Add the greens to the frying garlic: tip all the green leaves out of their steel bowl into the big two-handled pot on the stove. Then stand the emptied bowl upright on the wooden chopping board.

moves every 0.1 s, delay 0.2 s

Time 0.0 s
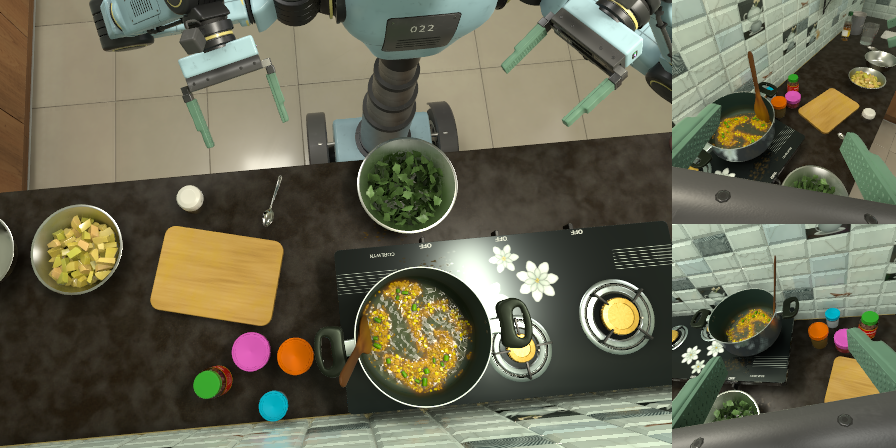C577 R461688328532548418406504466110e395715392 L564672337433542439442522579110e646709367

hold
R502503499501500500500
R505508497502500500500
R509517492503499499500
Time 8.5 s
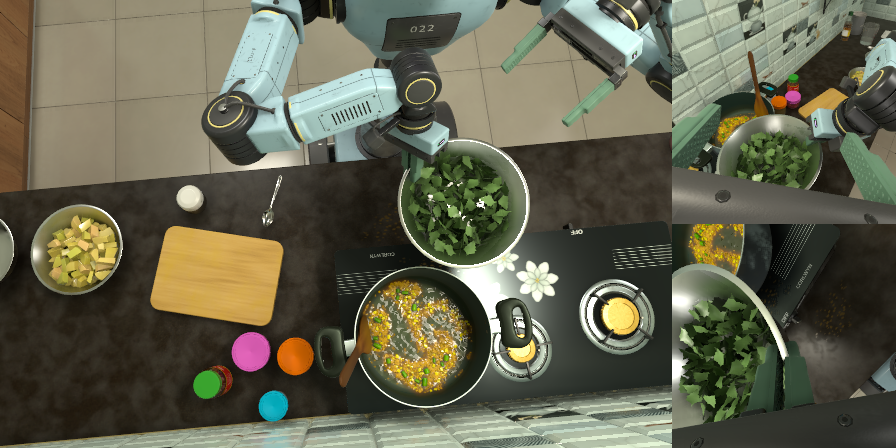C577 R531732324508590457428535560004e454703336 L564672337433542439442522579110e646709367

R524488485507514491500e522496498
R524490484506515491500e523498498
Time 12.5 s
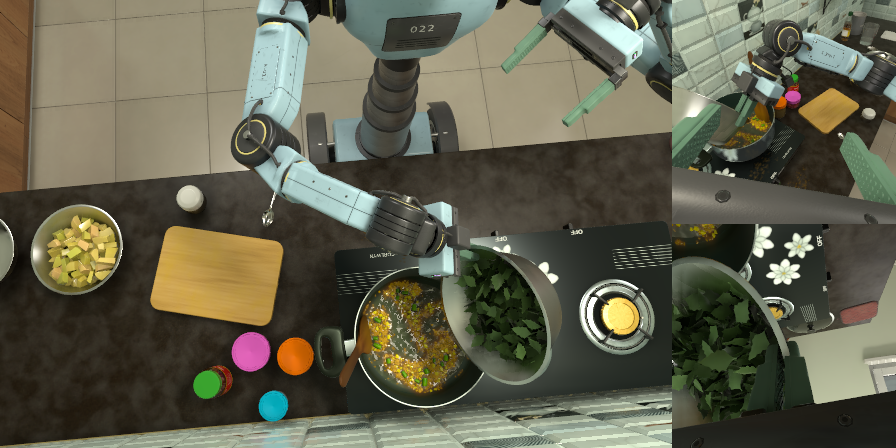C577 R553722287571570495502506600004e464716333 L564672337433542439442522579110e646709367

R484499493506500482500
R483499494506500482500
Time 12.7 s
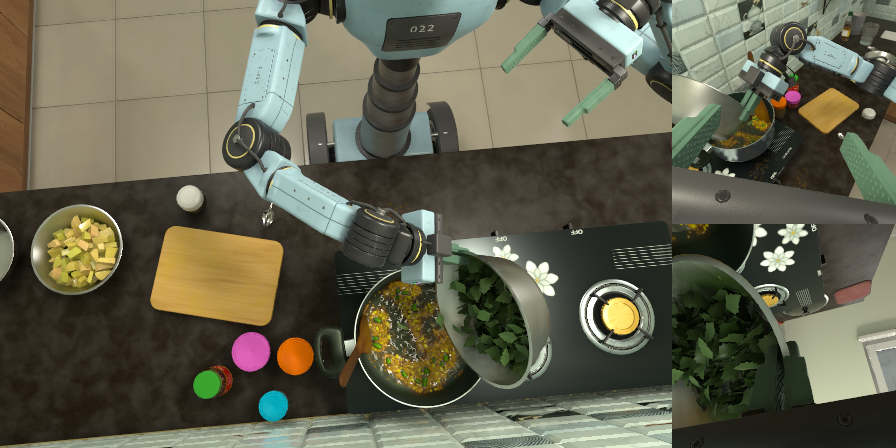C577 R549722286579561498502500600004e459721333 L564672337433542439442522579110e646709367

R483499494505500482500
R484498494505500482500
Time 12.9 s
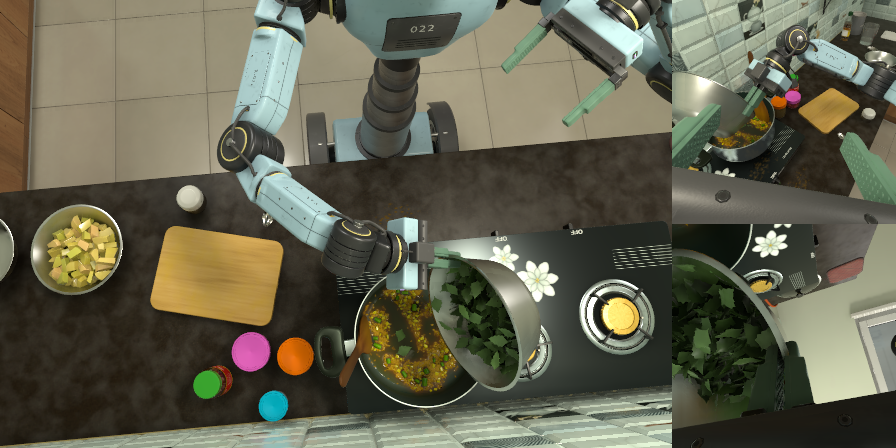C577 R546722284587550501502494600003e455727334 L564672337433542439442522579110e646709367

R485499494506500482500
R486500494506499482500
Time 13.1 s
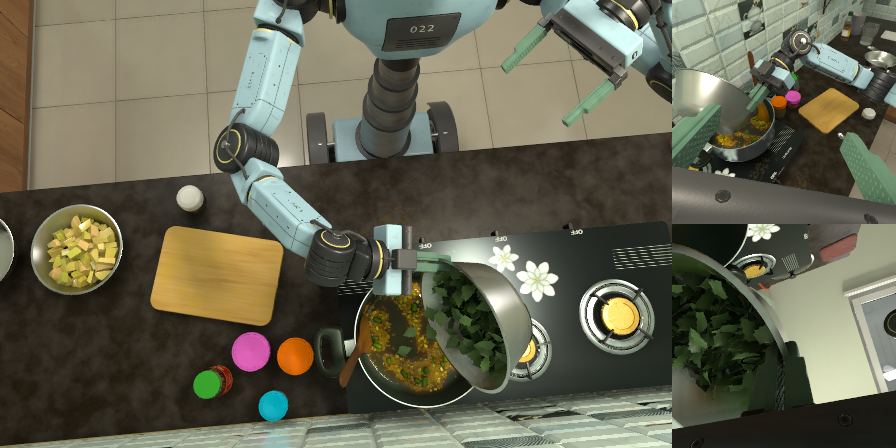C577 R542722283592538503501490599004e452732336 L564672337433542439442522579110e646709367

R486501494506500482500
R486502495506500483500
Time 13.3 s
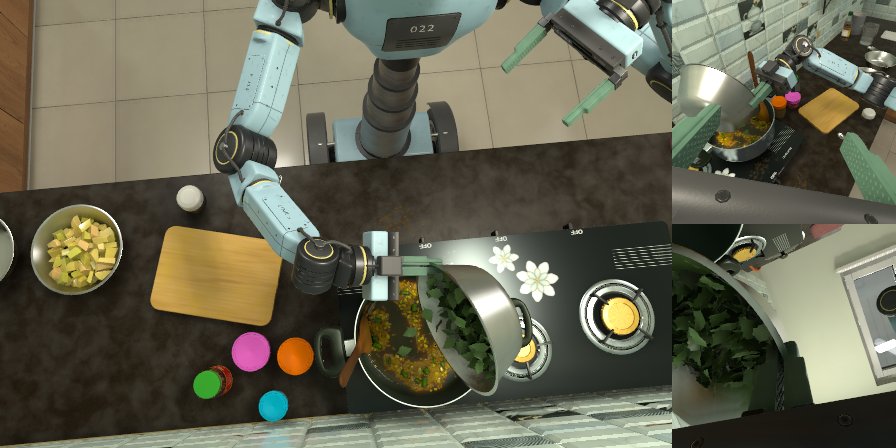C577 R538722282597525505499485599003e451738337 L564672337433542439442522579110e646709367

R487503495506500483500
R488503495505500484500
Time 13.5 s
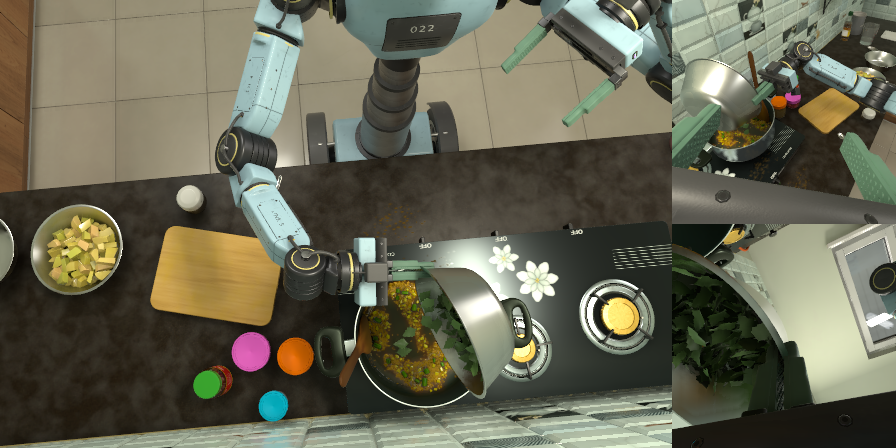C577 R535723280599512505497480598003e450743339 L564672337433542439442522579110e646709367

R491503496504500487500
R494503498503500490500
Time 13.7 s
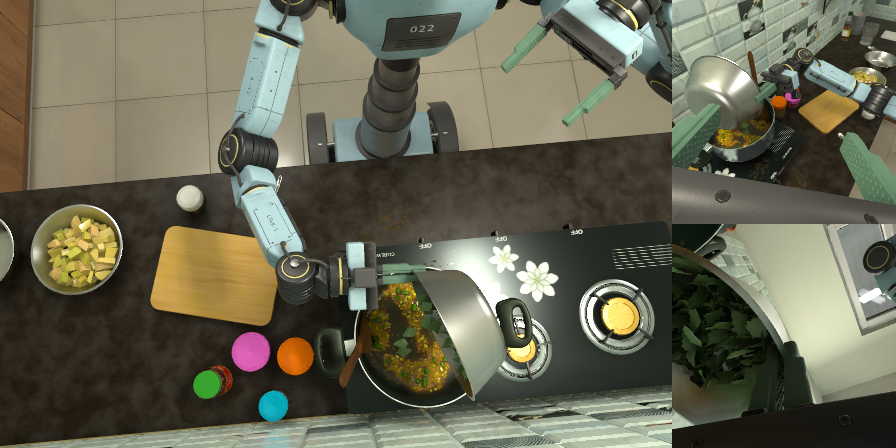C577 R532724279600500506494476597003e450748340 L564672337433542439442522579110e646709367

R497501500
hold
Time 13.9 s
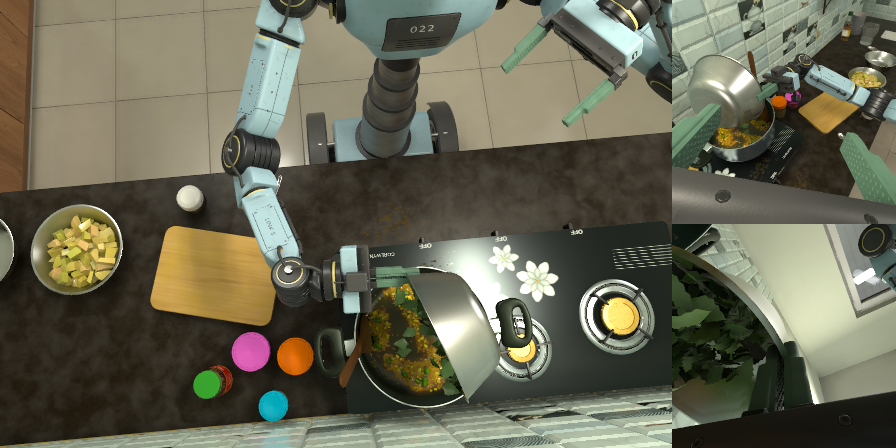C577 R530725278599491506492473596003e451751342 L564672337433542439442522579110e646709367

R500499500
hold
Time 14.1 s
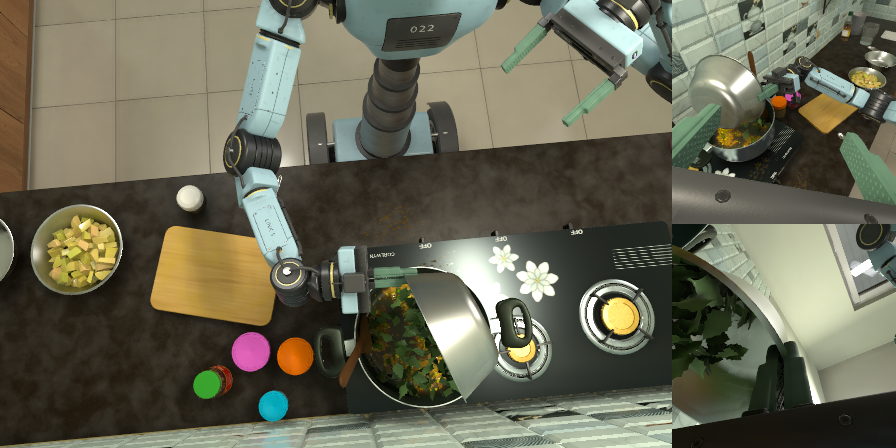C577 R530725278599489505492473596003e451753342 L564672337433542439442522579110e646709367

hold
hold
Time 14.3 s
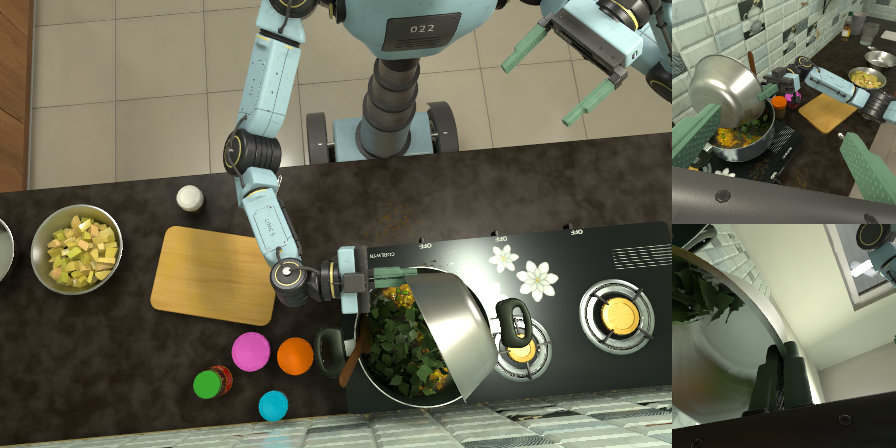C577 R530725278599489505492473596003e451753342 L564672337433542439442522579110e646709367

hold
hold
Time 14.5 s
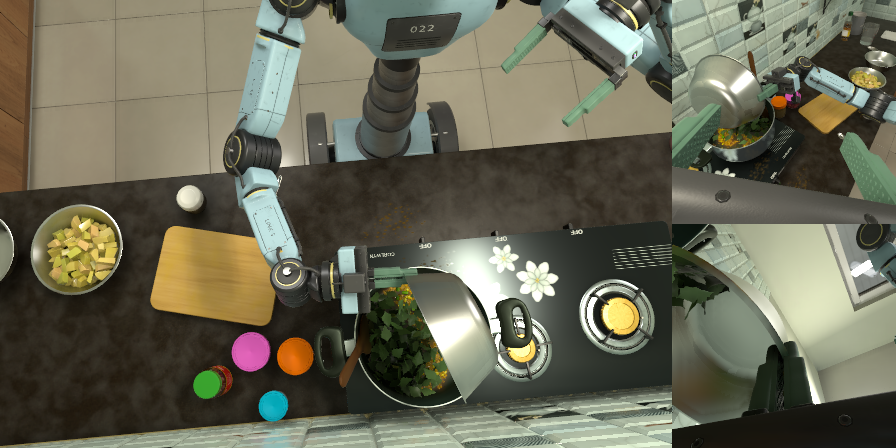C577 R530725278599489505492473596003e451753342 L564672337433542439442522579110e646709367

R500499500500500499500
hold
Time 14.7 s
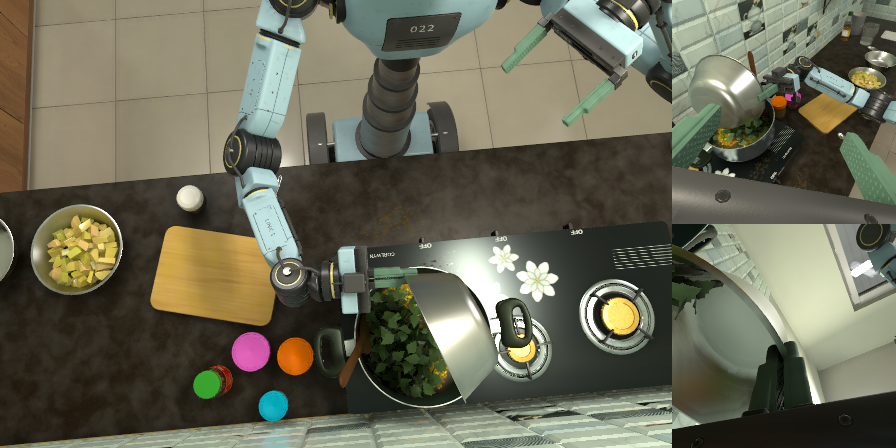C577 R530725278599489505492473596003e451753342 L564672337433542439442522579110e646709367

hold
hold
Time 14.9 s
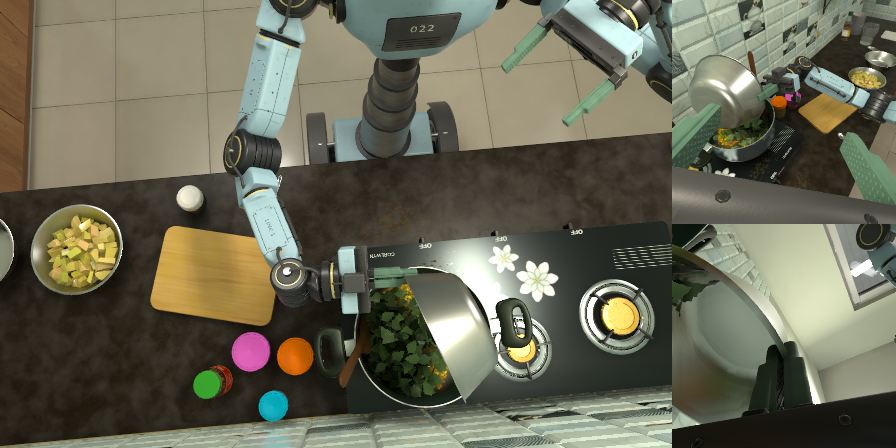C577 R530725278599489505492472596003e451753342 L564672337433542439442522579110e646709367

hold
hold
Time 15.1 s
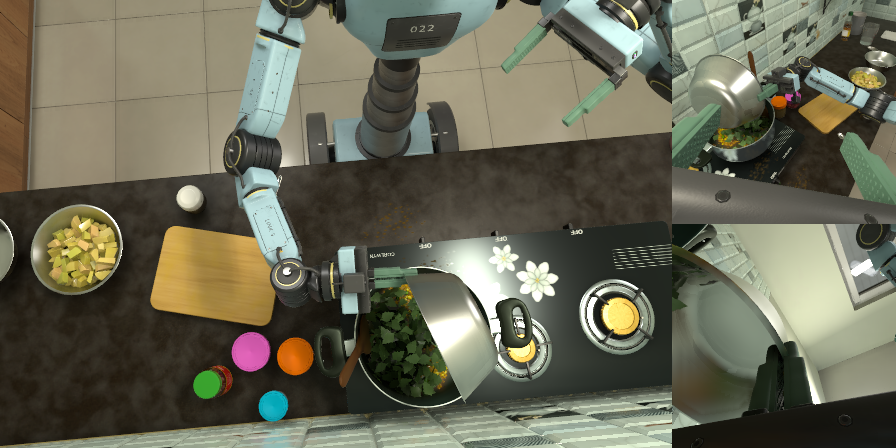C577 R530725278599489505492472596003e451753342 L564672337433542439442522579110e646709367

hold
hold
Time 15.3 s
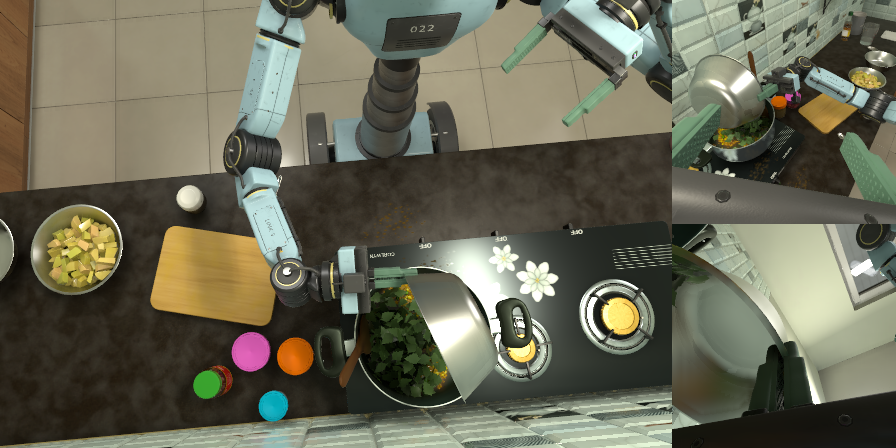C577 R530725278599489505492472596003e451753342 L564672337433542439442522579110e646709367

hold
hold
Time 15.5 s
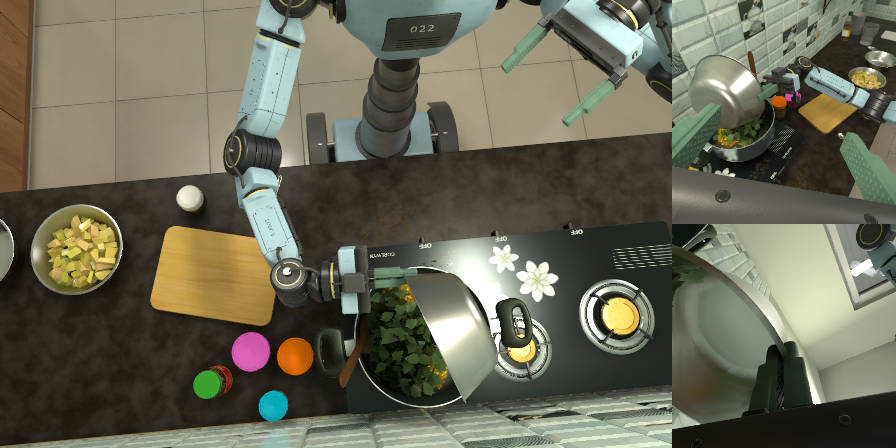C577 R530725278599489505492472596003e451753342 L564672337433542439442522579110e646709367

hold
hold
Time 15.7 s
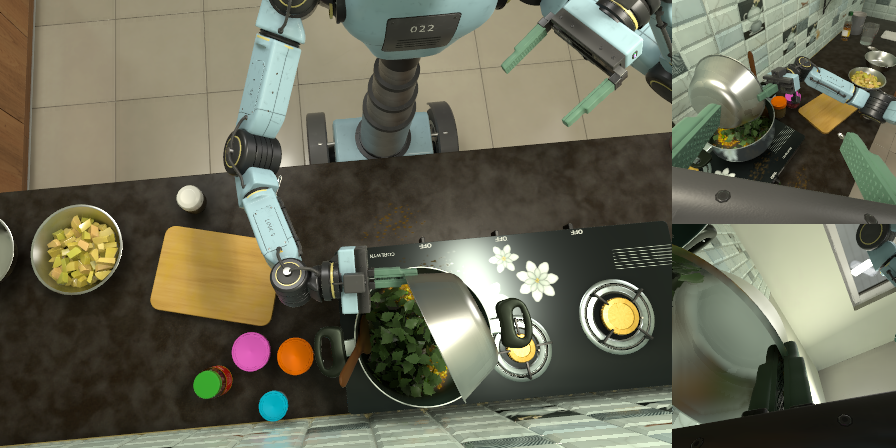C577 R530725278599489505492472596003e451753342 L564672337433542439442522579110e646709367

hold
hold
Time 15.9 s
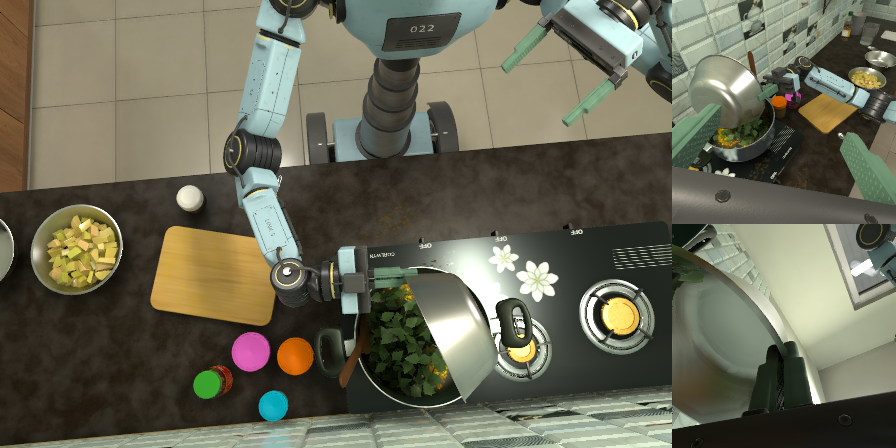C577 R530725278599489505492472596003e451753342 L564672337433542439442522579110e646709367

hold
hold
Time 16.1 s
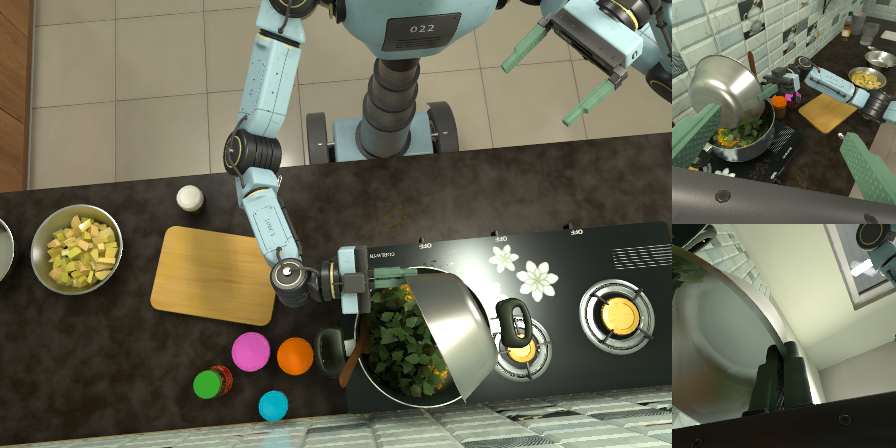C577 R530725278599489505492472596003e451753342 L564672337433542439442522579110e646709367

hold
hold
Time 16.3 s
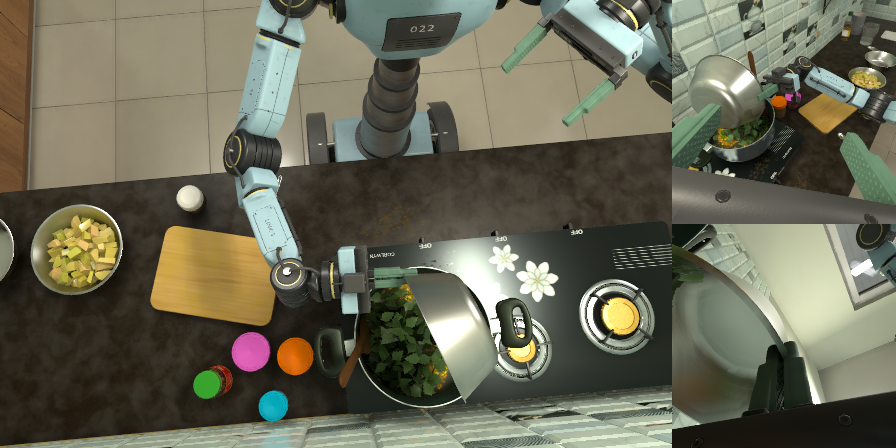C577 R530725278599489505492472596003e451753342 L564672337433542439442522579110e646709367

hold
hold
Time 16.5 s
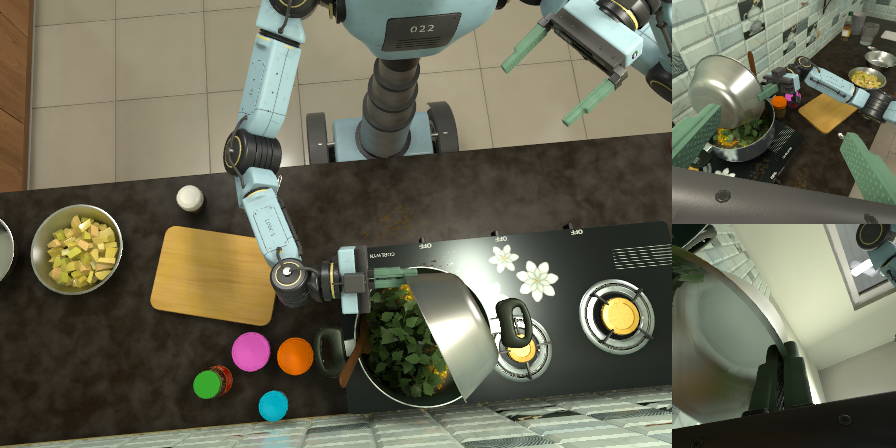C577 R530725278599489505492472596003e451753342 L564672337433542439442522579110e646709367

hold
hold
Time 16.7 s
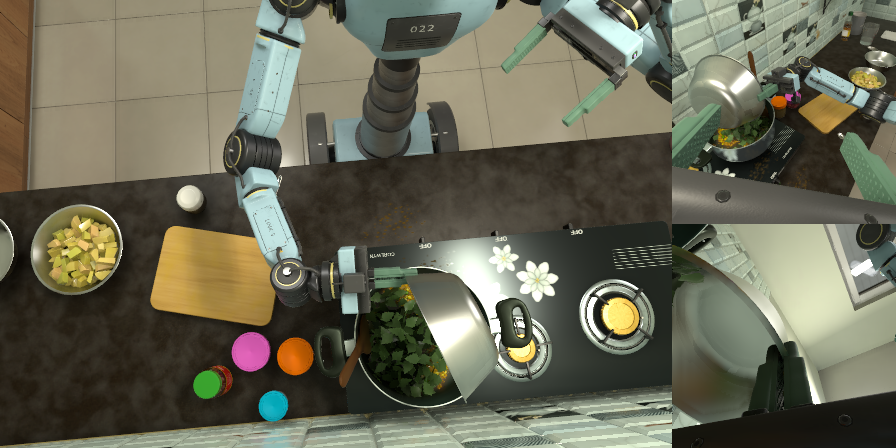C577 R530725278599489505492472596003e451753342 L564672337433542439442522579110e646709367

hold
hold
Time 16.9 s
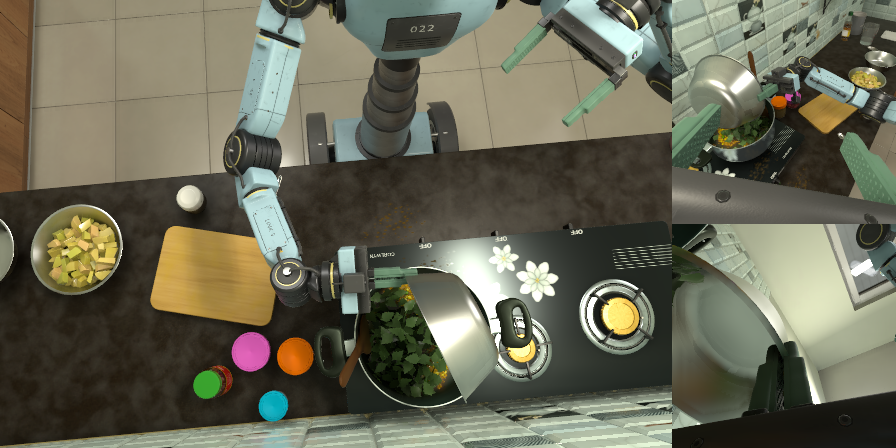C577 R530725278599489505492472596003e451753342 L564672337433542439442522579110e646709367

R500497500502500498500
R499494500505500496500
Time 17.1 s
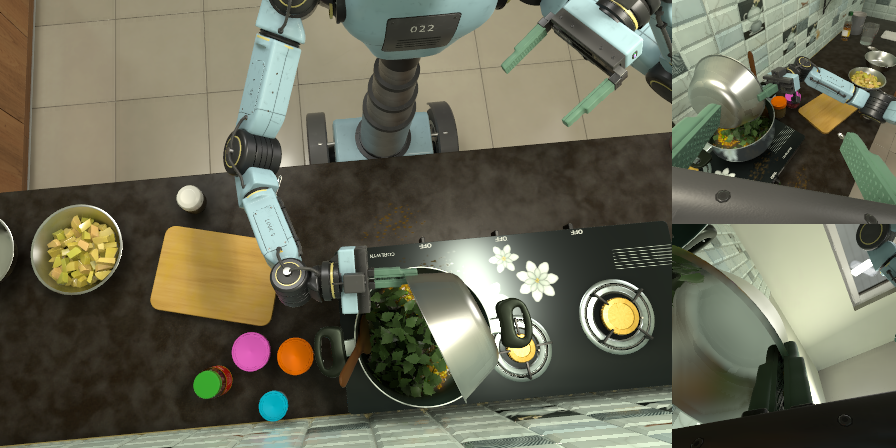C577 R530725278599489505492472596003e451753342 L564672337433542439442522579110e646709367

R498491499508499495500
R497489497511499494500
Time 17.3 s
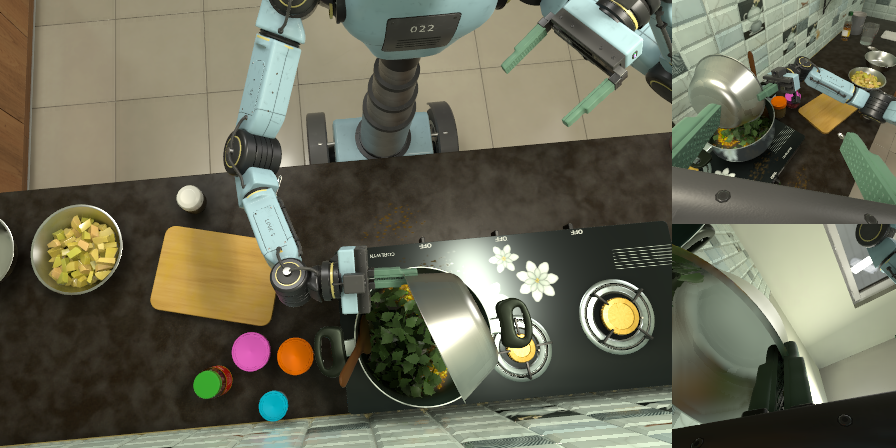C577 R530724278599487505491470595003e451753342 L564672337433542439442522579110e646709367

R497488496513500493500
R497488496513501493500
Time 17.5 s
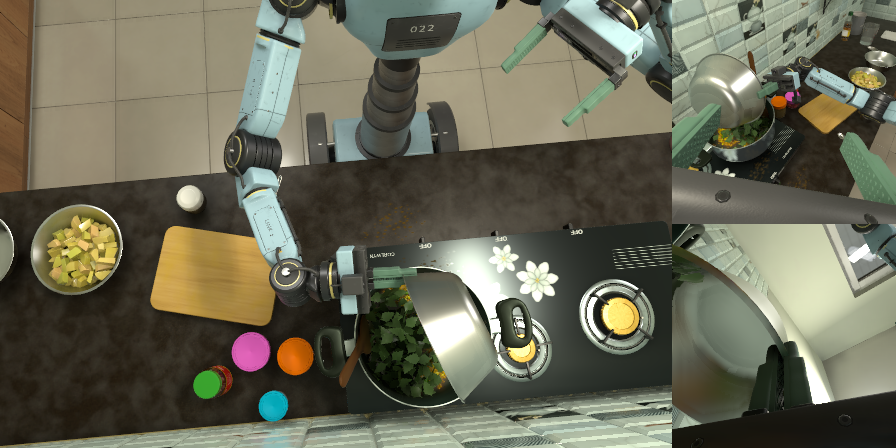C577 R529722277598483505489463592003e451753342 L564672337433542439442522579110e646709367

R496488496514500492500
R496489495513500492500
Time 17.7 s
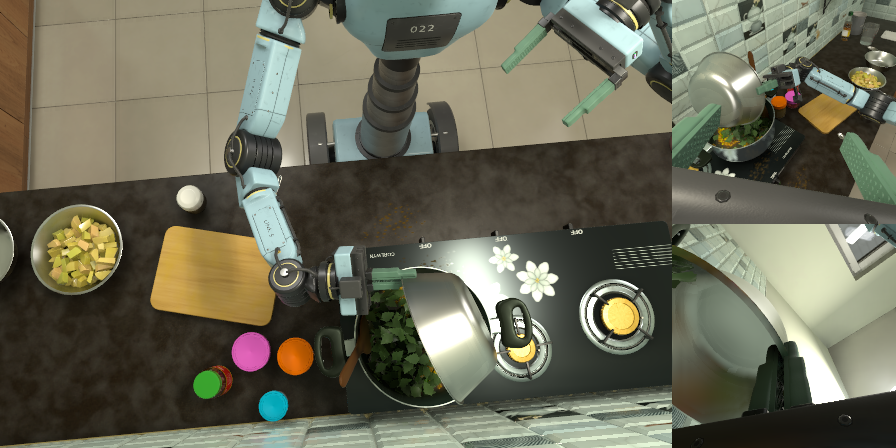C577 R529720276598478502488454588003e451753342 L564672337433542439442522579110e646709367

R497489494513500493500
R496489495512500493500e502504501
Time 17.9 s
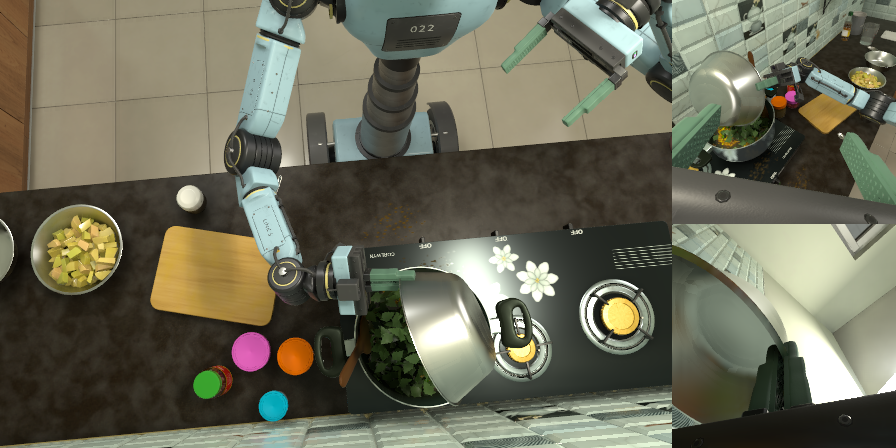C577 R528718276597474500486447584003e451754343 L564672337433542439442522579110e646709367

R496492496509500494500e502504501
R498495497507500496500e502503501
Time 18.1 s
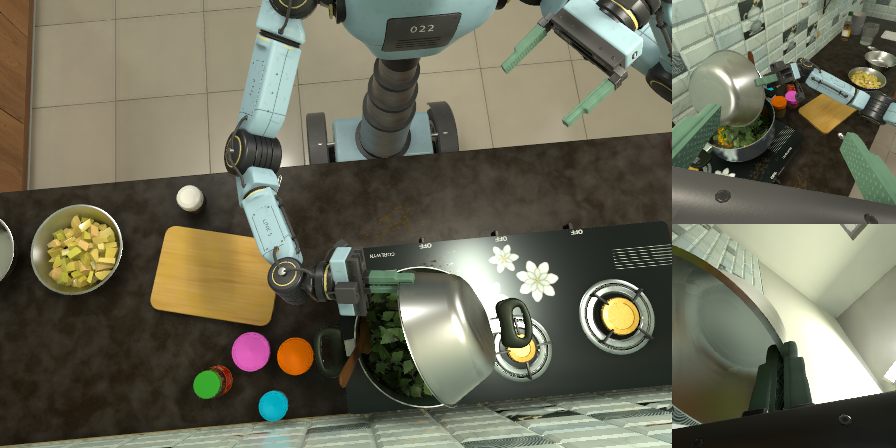C577 R527715274595469497482438576003e451755343 L564672337433542439442522579110e646709367

Re501501500
hold
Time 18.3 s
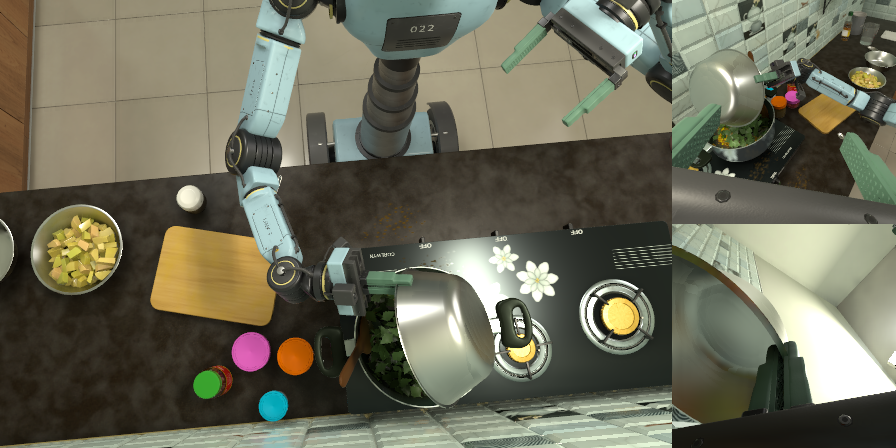C577 R526714273594465494480434572003e451755343 L564672337433542439442522579110e646709367

hold
hold
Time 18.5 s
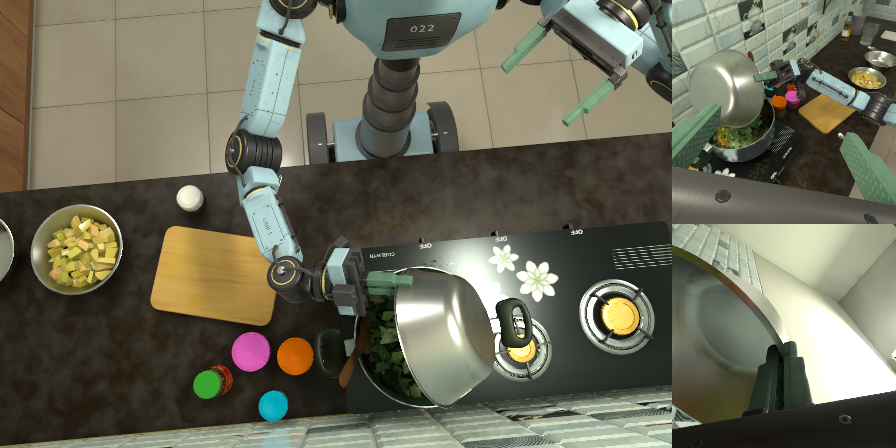C577 R526713273593465493480432571003e451756344 L564672337433542439442522579110e646709367

hold
hold
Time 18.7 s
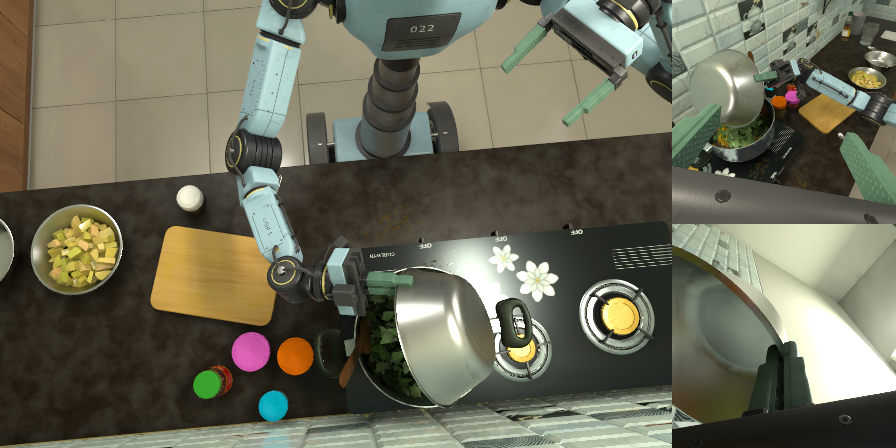C577 R526713273593465493480432571003e451756344 L564672337433542439442522579110e646709367

hold
hold
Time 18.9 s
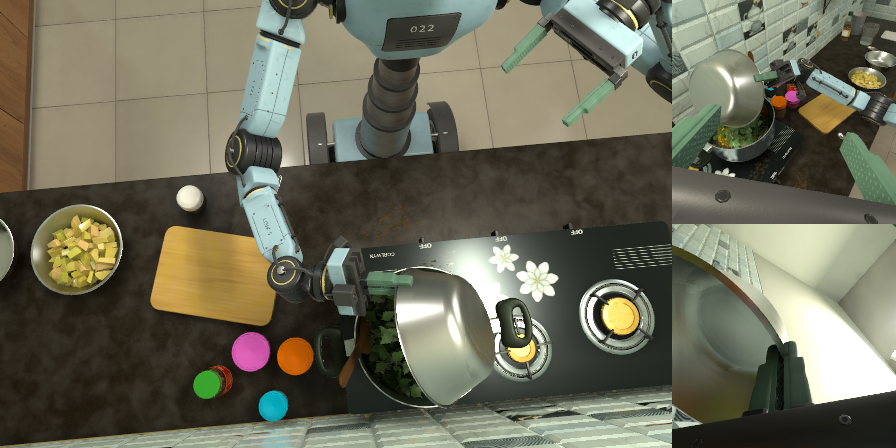C577 R526713273593465493480432571003e451756344 L564672337433542439442522579110e646709367

hold
hold
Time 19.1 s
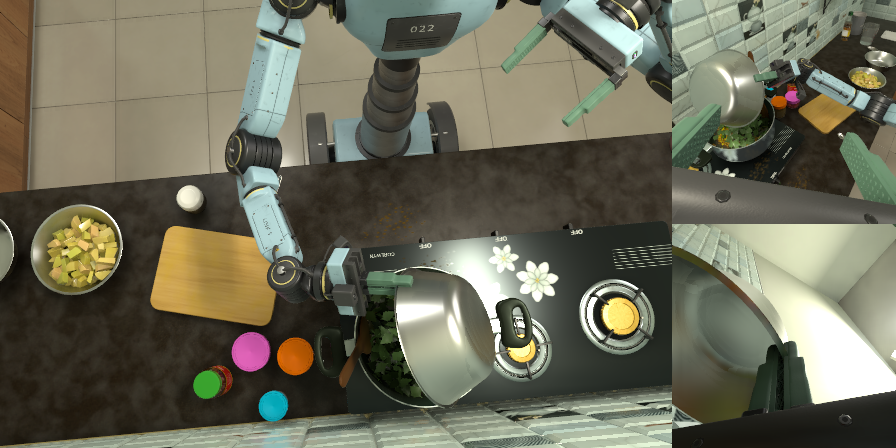C577 R526713273593465493480432571003e451756343 L564672337433542439442522579110e646709367

hold
hold
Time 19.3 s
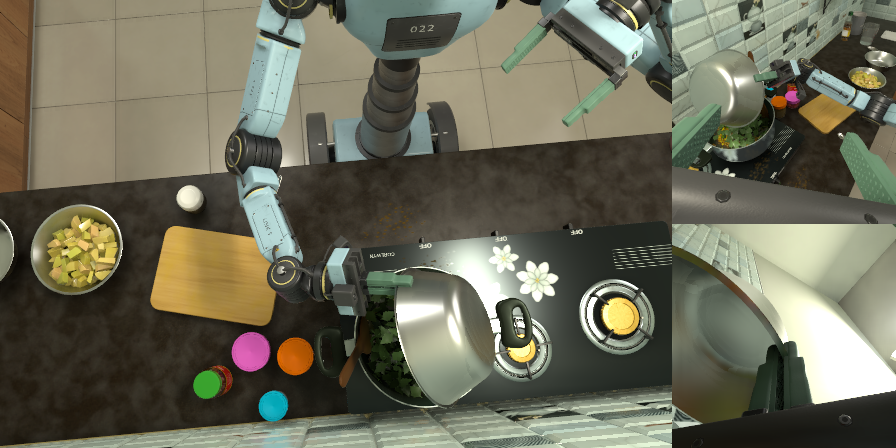C577 R526713273594465493480432571003e451756343 L564672337433542439442522579110e646709367

hold
hold
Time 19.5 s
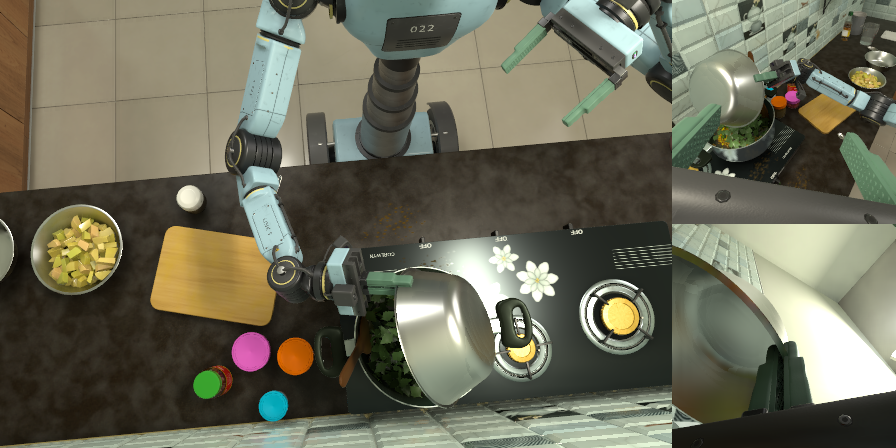C577 R526713273594465493480432571003e451756343 L564672337433542439442522579110e646709367

hold
hold
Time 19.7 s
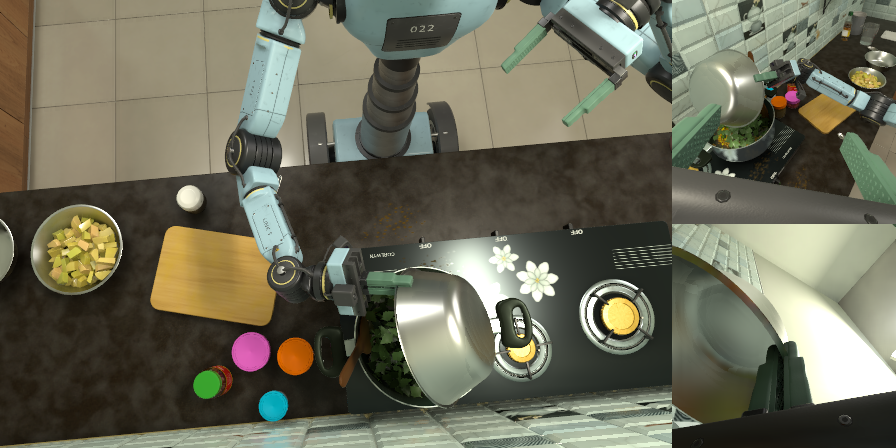C577 R526713273594465493480432571003e451756343 L564672337433542439442522579110e646709367

hold
hold
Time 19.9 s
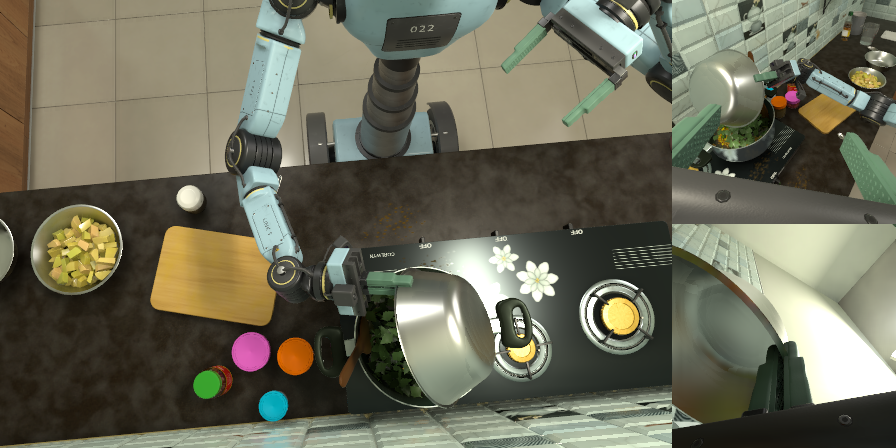C577 R526713273594465493480432571003e451756343 L564672337433542439442522579110e646709367

hold
hold
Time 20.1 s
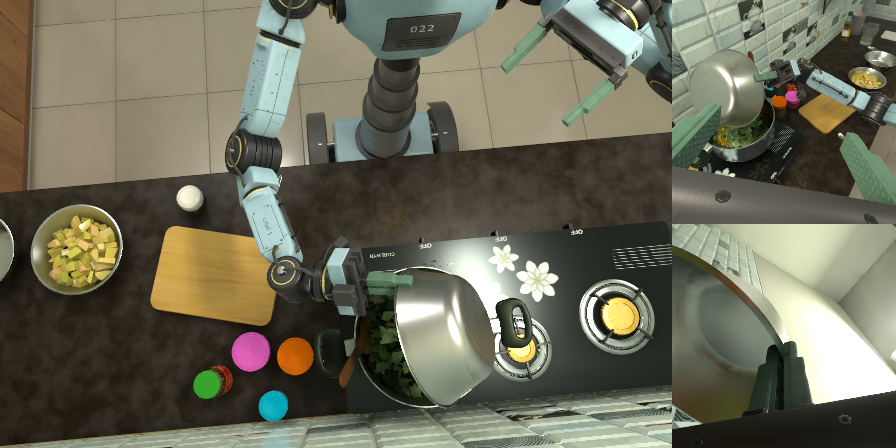C577 R526713273594465493480432571003e451756344 L564672337433542439442522579110e646709367

R500493508
R500487517499500502500
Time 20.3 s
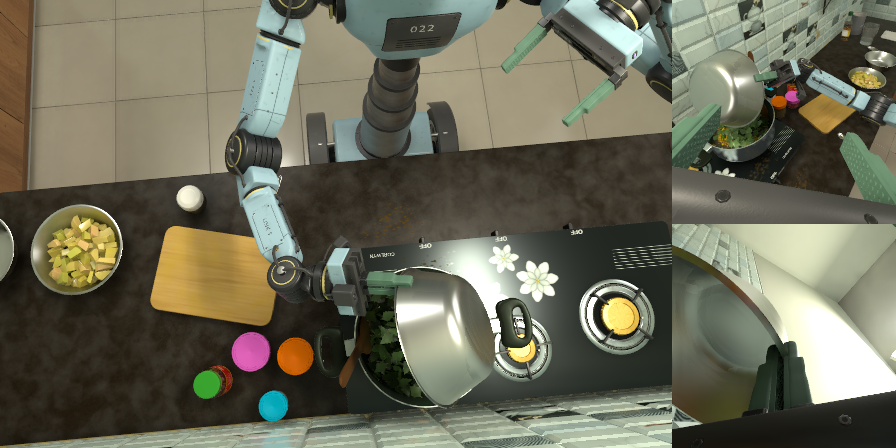C577 R526713273594465493480432571003e451756344 L564672337433542439442522579110e646709367

R498483525497500507500
R496481530495499512500
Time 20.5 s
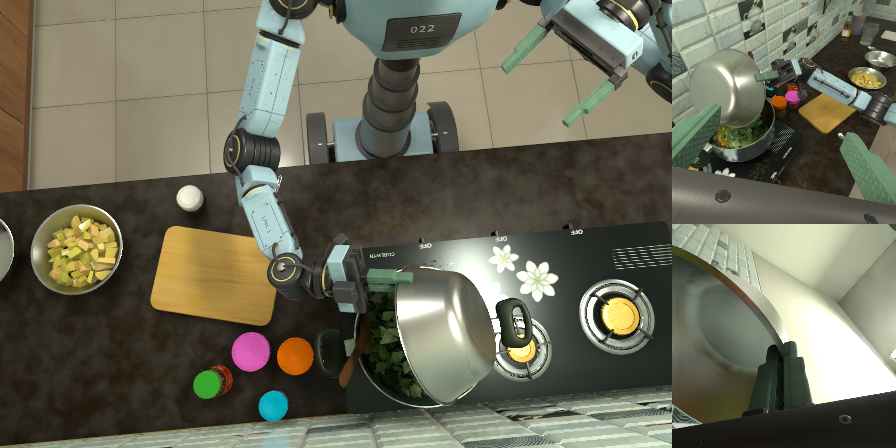C577 R526712275594466493480432571003e450756344 L564672337433542439442522579110e646709367

R494484529495499515500
R491488525494500516500
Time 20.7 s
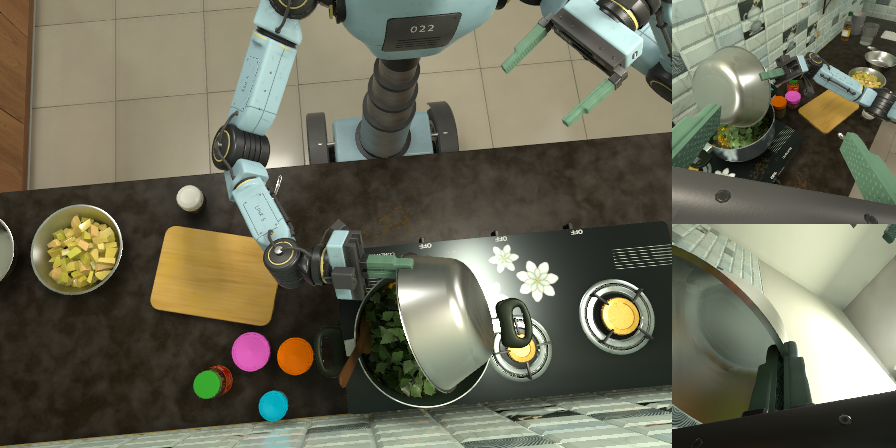C577 R526708281596473494485432572003e445754345 L564672337433542439442522579110e646709367

R488492522494499516500e470467506
R484495520494499516500e470464508
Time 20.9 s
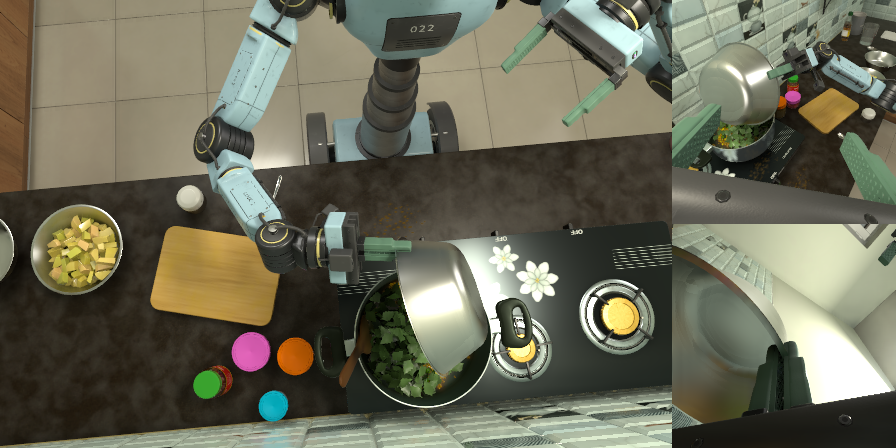C577 R524705287599485495494433574003e437749346 L564672337433542439442522579110e646709367

R480499519494499516500e472467511
R477502518494498517500e478473511
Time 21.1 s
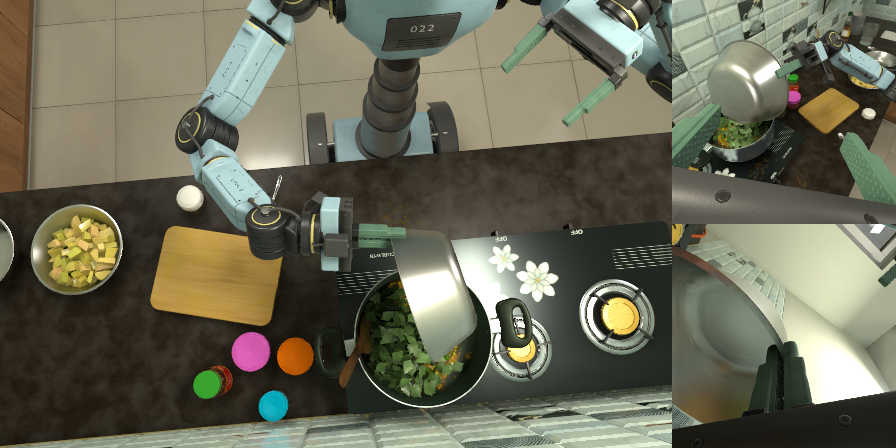C577 R521703292600498496502436577003e431741347 L564672337433542439442522579110e646709367

R474504516494498517500e483481511
R472507514494498516500
